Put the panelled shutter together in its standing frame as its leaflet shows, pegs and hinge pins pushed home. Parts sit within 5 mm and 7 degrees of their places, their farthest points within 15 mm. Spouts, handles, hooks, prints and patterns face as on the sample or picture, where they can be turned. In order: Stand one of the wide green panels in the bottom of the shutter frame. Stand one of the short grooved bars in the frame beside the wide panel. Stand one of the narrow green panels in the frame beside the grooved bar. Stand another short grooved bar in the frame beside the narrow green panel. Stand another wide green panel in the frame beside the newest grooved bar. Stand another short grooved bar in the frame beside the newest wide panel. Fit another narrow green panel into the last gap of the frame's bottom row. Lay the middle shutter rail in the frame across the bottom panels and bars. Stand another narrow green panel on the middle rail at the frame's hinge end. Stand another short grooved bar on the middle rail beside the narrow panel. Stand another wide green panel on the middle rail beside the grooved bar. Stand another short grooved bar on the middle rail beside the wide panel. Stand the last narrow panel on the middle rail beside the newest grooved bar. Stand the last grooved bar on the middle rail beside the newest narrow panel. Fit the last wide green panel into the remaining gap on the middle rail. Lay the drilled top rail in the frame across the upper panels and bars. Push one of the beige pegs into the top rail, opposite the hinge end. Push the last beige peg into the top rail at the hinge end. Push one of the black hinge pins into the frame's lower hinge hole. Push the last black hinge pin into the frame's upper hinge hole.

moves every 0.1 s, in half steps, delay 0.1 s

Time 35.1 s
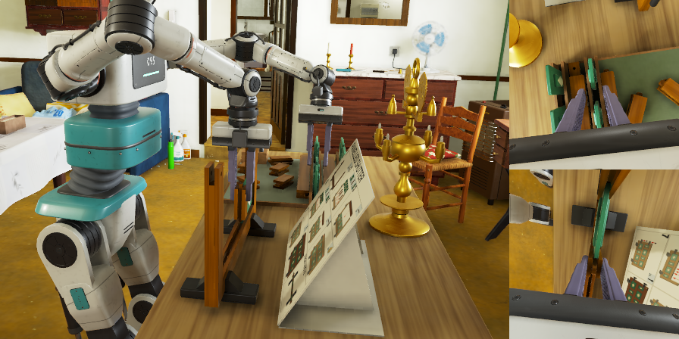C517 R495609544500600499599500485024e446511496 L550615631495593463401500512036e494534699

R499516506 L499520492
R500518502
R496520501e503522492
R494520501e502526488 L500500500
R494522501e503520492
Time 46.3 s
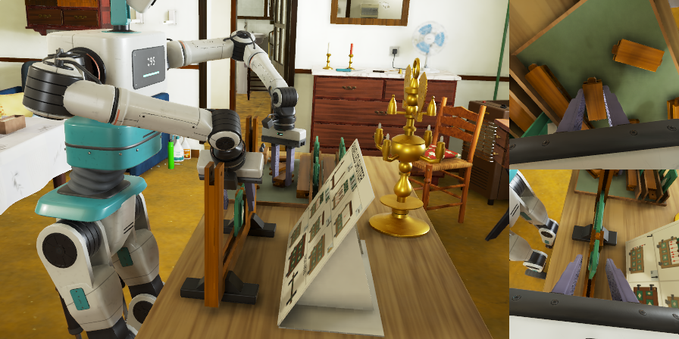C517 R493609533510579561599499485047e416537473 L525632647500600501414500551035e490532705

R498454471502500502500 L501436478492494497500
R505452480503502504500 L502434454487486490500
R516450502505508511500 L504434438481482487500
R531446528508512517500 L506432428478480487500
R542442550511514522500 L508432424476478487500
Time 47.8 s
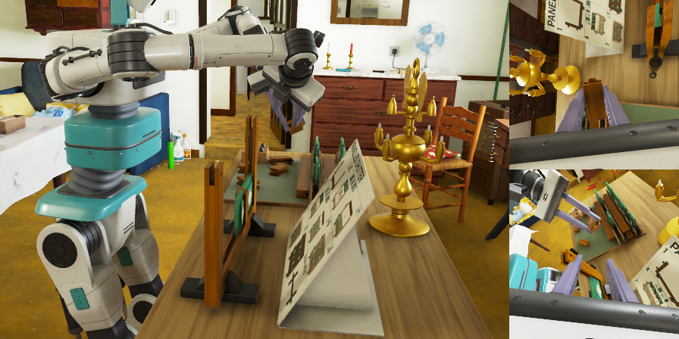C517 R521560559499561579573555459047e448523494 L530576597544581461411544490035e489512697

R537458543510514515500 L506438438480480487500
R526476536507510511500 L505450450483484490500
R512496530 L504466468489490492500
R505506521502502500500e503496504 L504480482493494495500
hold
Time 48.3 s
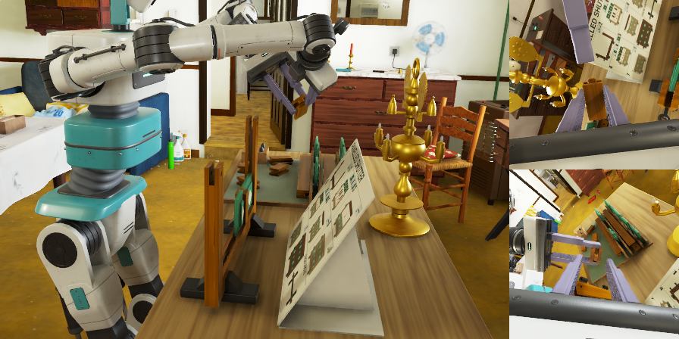C517 R530551571500555584560567457047e456521503 L531561582559569457419550469035e490506686

hold
hold
hold
R499506508
R500514518
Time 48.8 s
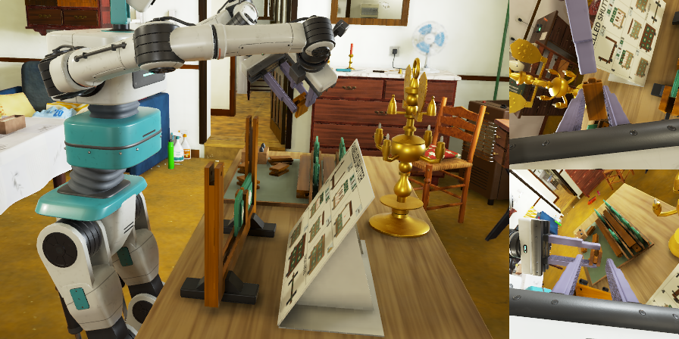C517 R530551573500554584560567457047e456521504 L531560581560567457420550467035e491506685

R501520526
R502522529
R502522531
R502522529
R501518524
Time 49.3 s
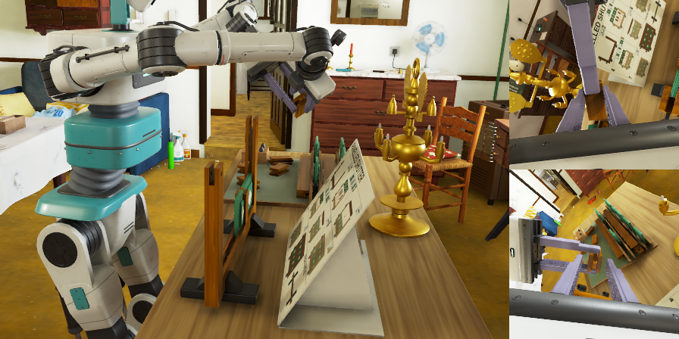C517 R530557580500554584560567457047e457523504 L531560581560567457420550467035e491506685

R500514518
R501508510
hold
hold
R500498500500500500460
R500498500500500500460
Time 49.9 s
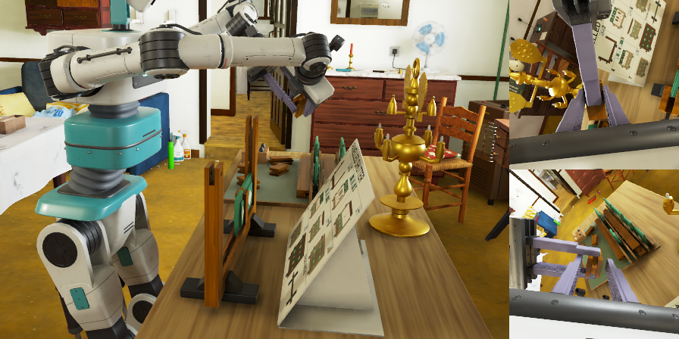C517 R530559583500554584560567457047e458524505 L531560581560567457420550467035e491506685

R500500500500500500460
hold
R500500498500500500460
R500500498500500500475
L500500500500500500517
hold
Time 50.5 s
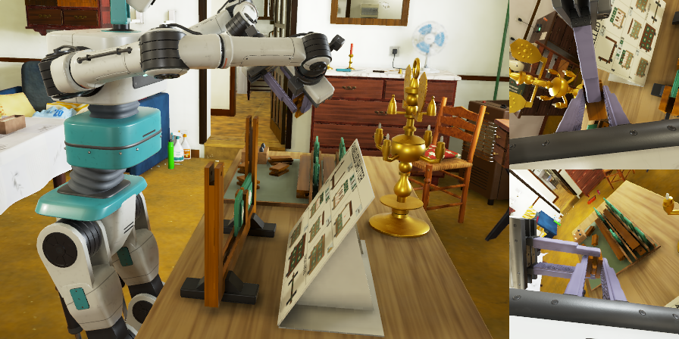C517 R530559583500554584560567457024e458524505 L531560581560567457420550467035e491506685

hold
hold
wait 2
L498498502
L489486509
R498500500 L478474517
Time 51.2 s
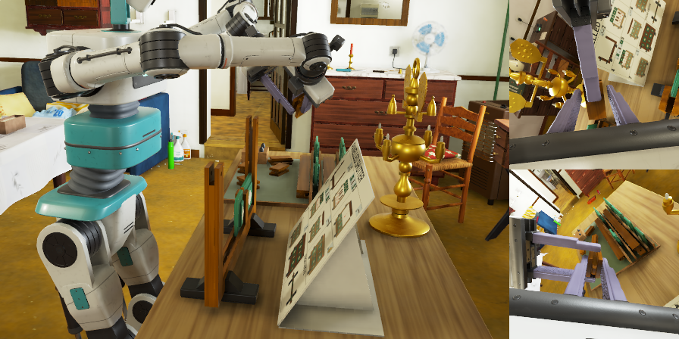C517 R530559583500554584560567457024e458524505 L531560581560567457420550467052e491506685

R491502491494496497500 L470468526502500502500
R483506478488492496500 L471472534504502503484
R473512462483486494500 L487492549509502505500
R464518449477482491500 L510520564519502511500e485502536
R460520440475480491500 L524540580524502513500
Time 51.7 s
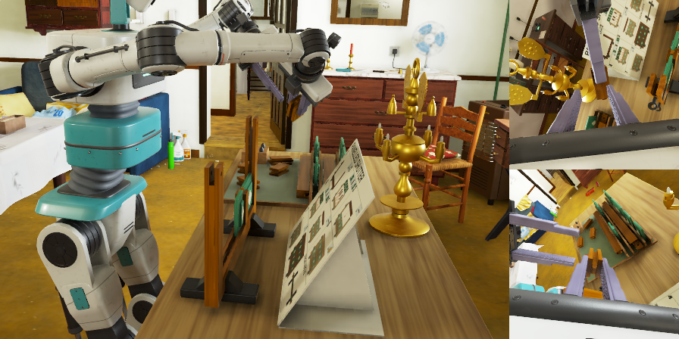C517 R527561578497561579565562455024e457522504 L525554590558570458419550470052e486503693

R458520436473480490500e476470485 L530548593528502514500
R458520436471480488500 L531554601530504516500
R458518436471478488500 L531554601532504518500
R458518434471478490500 L533552599532502516500
R458518434473478490500 L533552599532502516500e498514516
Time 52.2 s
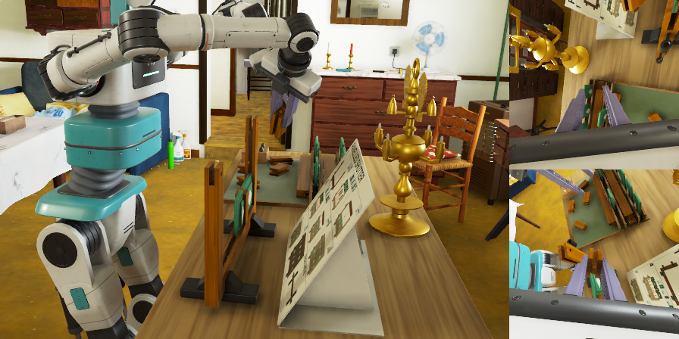C517 R515566561492579560579542456024e449515498 L533567615545586477411543485036e484509703

R460518436473480490500 L531550601530502516500e498512512
R458518434471480490500 L531548601530504516500e501514508
R460518434471478490500 L531550601532504516500e506514501
R460516434471478490500 L531550599532504514500e508514497
R462516434473480490500 L533548599530504514500e509514495
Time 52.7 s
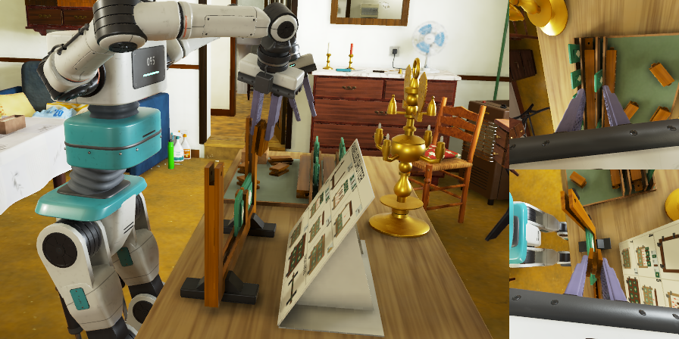C517 R504572543491593535591522464024e440510492 L541581643530595502405530499036e484513707

R462516434473480490500 L531546601530502516500
R462518436473480490500 L531544601532502514500
R464524439473480490500e458494478 L533546599532504514500
R471542448477484493500e466502481 L533546599530504516500
R479562461483488494500e478514483 L531544599530504514500
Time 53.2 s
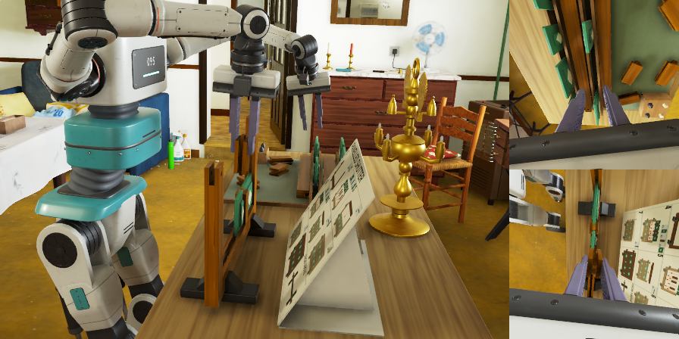C517 R494577525497600508598504479024e428508486 L550594671516594530401514509036e488518704

R487586476490494497500e494528485 L530544591527502512500
R495596491e508532489 L526540578523502511500e518540486
R499590504500500500500e517530494 L515536552513502506500
R500574512e519532496 L506532529506502501500
R502552514e517534496 L502516512
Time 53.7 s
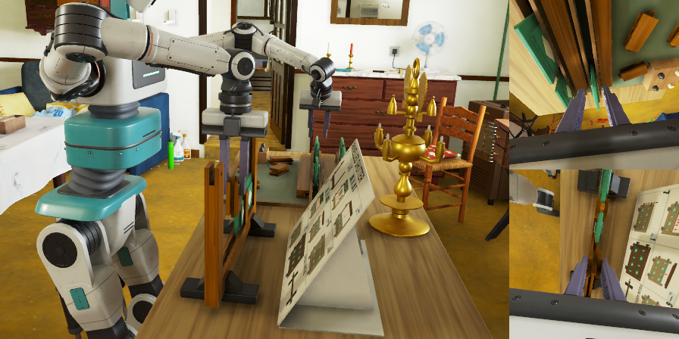C517 R491599519500600500599500485024e428515483 L557605693505587549401499512036e492526700

R502534512
R501516508
hold
hold
hold
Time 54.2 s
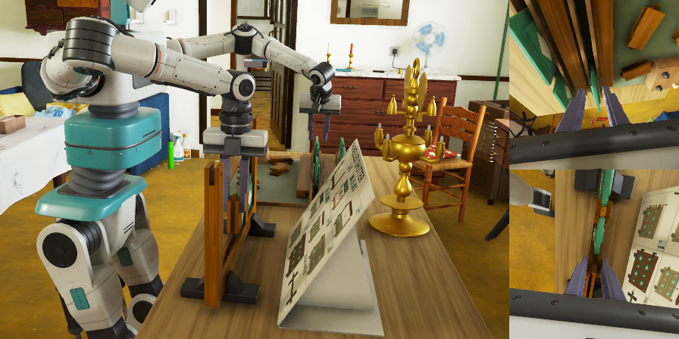C517 R491608522500600500599500485024e431520482 L557607695506587550401500513036e492527700

R502504502 L501516510498498500500
R503508506 L501532520
R504508513 L503544527
R504506517 L504548527
R502510514 L503540523500500498500
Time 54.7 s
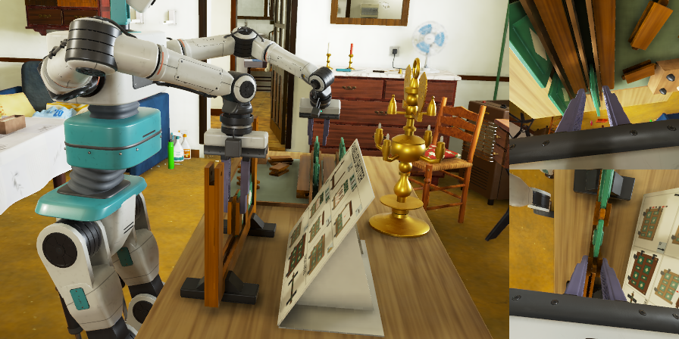C517 R492609523500600500599500485024e432520483 L557613699505587549401500512036e492530701

R501516508 L502526514
R497518504 L501512506
R498520502
R496520499 L500500500
R494524499
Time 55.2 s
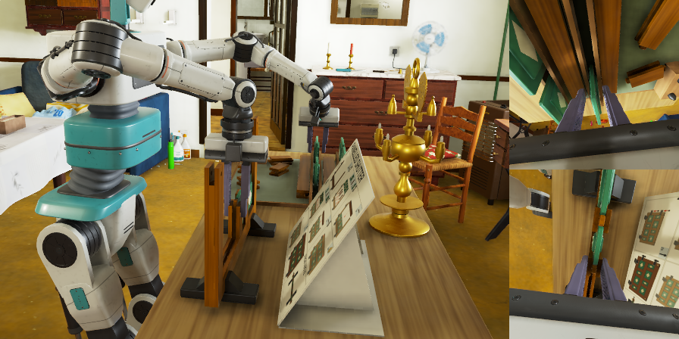C517 R492612525500600500599500485024e434521484 L558620702506587549401500512036e492533702

R494526499
hold
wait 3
L504500497
hold
hold
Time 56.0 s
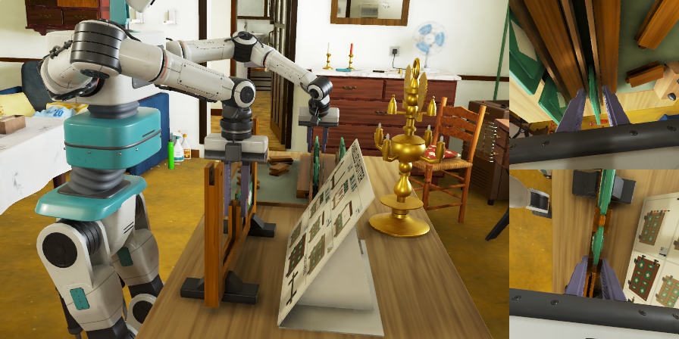C517 R492612525501600500599499485024e434521484 L558620702506587549401501512036e492533702

hold
R498514500
R500502500500500500523 L502500498500500500464
R500500500
hold
R500498500
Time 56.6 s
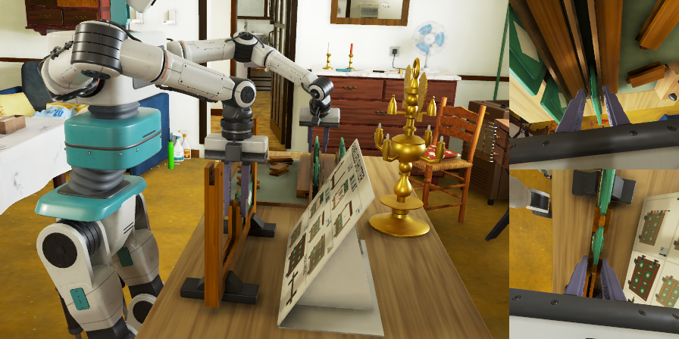C517 R492612525500600500599500485024e434521484 L558620702506587549401501512036e492533702

hold
hold
L500500500
L500486500
L500470500
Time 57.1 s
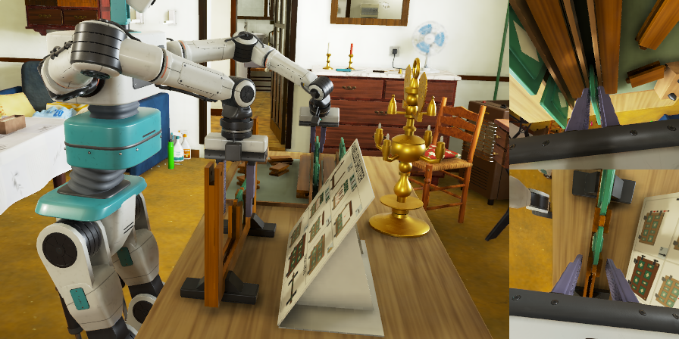C517 R492611525501600500599499485047e434521484 L558619702506587549401500512017e492533702

L500456500
L500448500
L500440498
L497436492500496502500
L492440473496488499500
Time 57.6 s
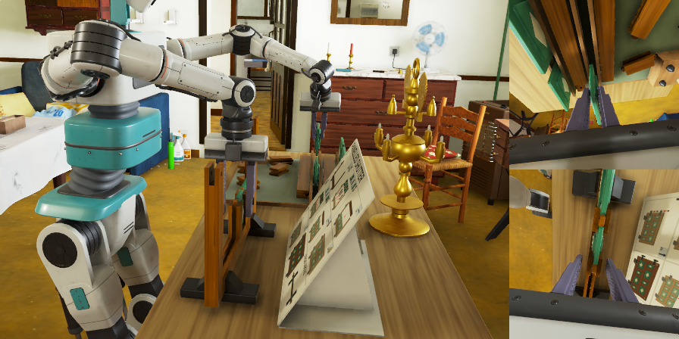C517 R492611525501600500599499485047e434521483 L558605701506587549401501511017e490528704

L486446452494480499500
L483448431492472499500
R500498500 L481448419488466498500
R500484500 L477448414488466496500e511472459
R500466500 L477448414488466496500
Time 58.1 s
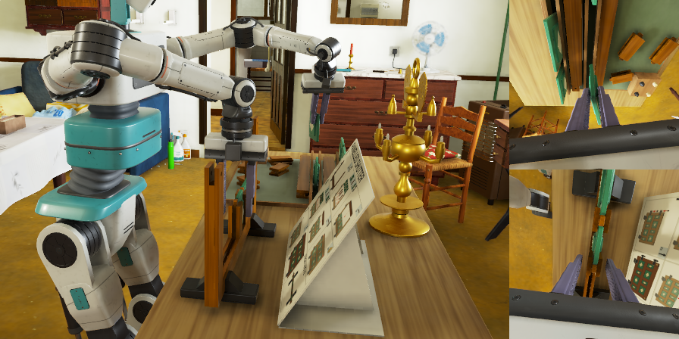C517 R492611525500600500599500485047e434521484 L554590685497591541401502487017e492522698

R500450500 L477446414488466498500
R500440502502502498500 L479448414486466498500
R497436508505510493500 L479448414486466496500
R492438513506516487491e459478489 L479446414488464496500
R492436515509520481500e450482485 L479446414488466498500
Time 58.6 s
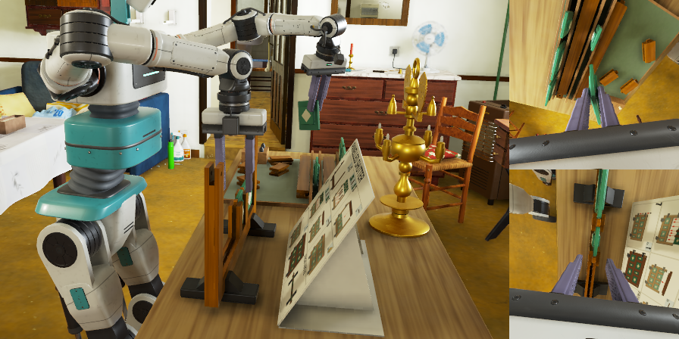C517 R492596526505600502598496480047e429517482 L548576661488595528411502455017e495516687

R492434517511524479500e446488483 L479448413488466498500e498472451
R492432517511526479500 L479448413488466498500e492464453
R492432517511526479500 L481446413486466496500
R492432517511524477500 L481452413486466496500
R492432517509524477500 L480458411488466498500
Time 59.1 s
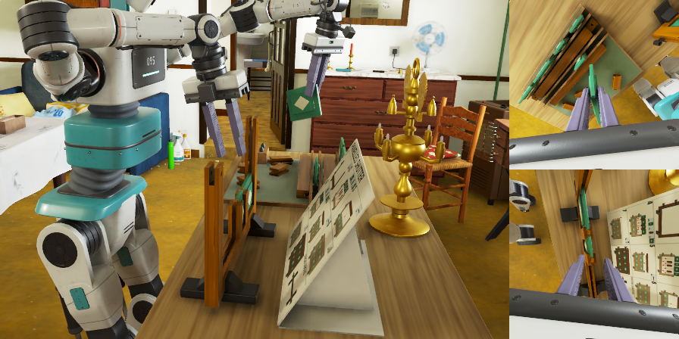C517 R489577531526596508588479457038e415513478 L542561636484598511430497429017e494508674

R494430517509526479500 L480466407488466498500
R494430515511526479500 L480474405486464496500
R492430515511524479500 L480486405486464496500
R492432515511524479500e469488502 L481494401486466496500
R500440516511526477500 L479498396486466498500
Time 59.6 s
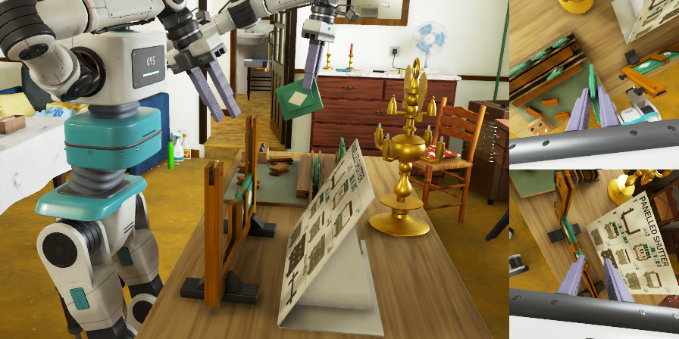C517 R487557535548587508569468435038e405513477 L537554610486599494457488410017e493505664

R512448518511526477500 L479500398488466498500
R526462520509524479500 L481502399488466496500e490490468
R540478521509524479500 L481502399486464496500e492492469
R553492523511524477500 L481500399486464496500e494500469
R560500522511524477500 L481500399486466498500e493500463
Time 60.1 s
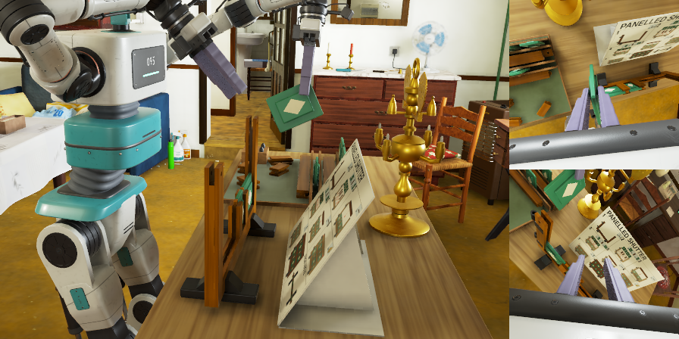C517 R493547541566575501543463418038e404507479 L532554582493598479488478403017e491504655

R556506518509520481500 L483500399486466498500
R547510514506516487500 L483500401486466496500
R537512509503510490500 L484500407488468496500
R526514503 L485500419488472498500
R514510500 L490500440490478499500
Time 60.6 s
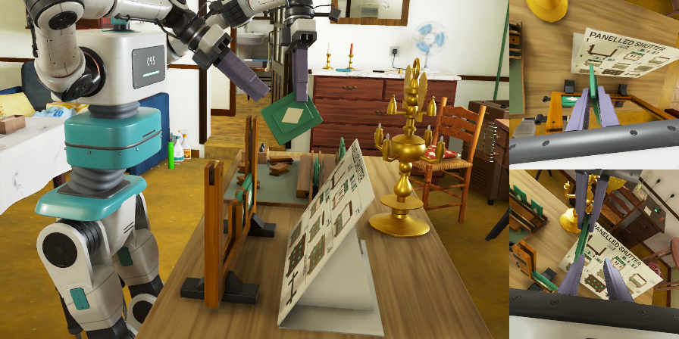C517 R506549545576565495526463411038e415501485 L527554555504594467518467407017e488504642

L493498461494486497500
L498498482
hold
hold
hold
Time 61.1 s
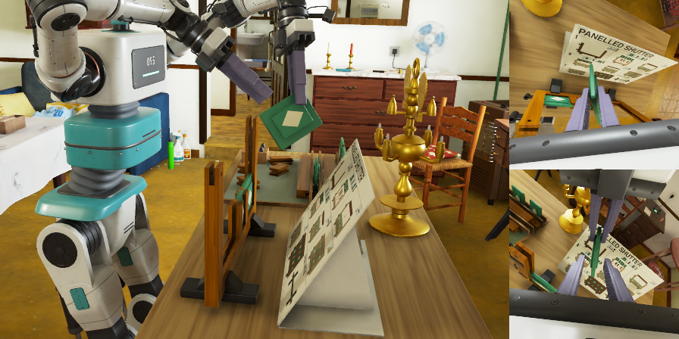C517 R508550545576565495526463411038e416501485 L526554547508593465525464410017e486504637

hold
hold
L498500502
hold
L498498502
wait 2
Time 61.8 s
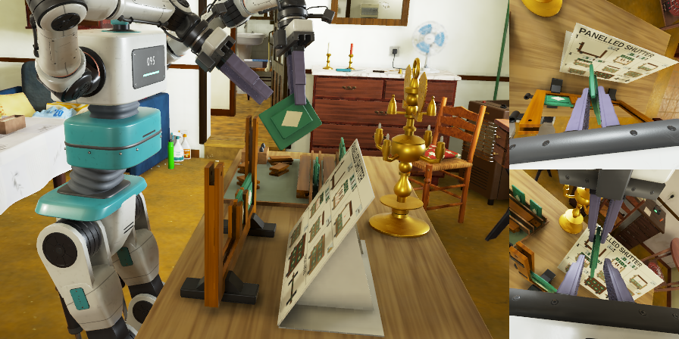C517 R508550545576565495526463411038e416501485 L525554548508593465525464410017e486503638

hold
R510506499502502500500
R522512499
R531518498e519498509
R533522498
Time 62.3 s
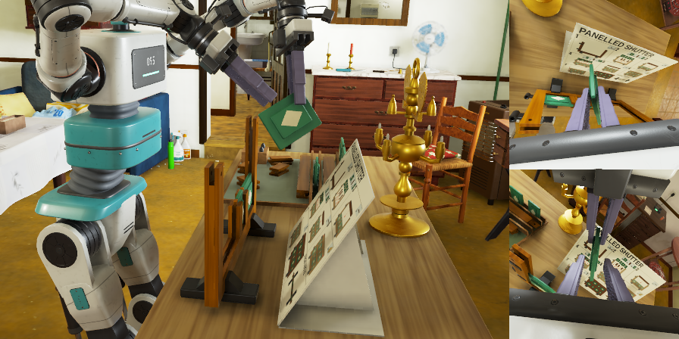C517 R511552545576565495525464410038e418502485 L525554548508593465525464410017e486503638

R531524498
R529524498
R525520497
R518516498
R510510499
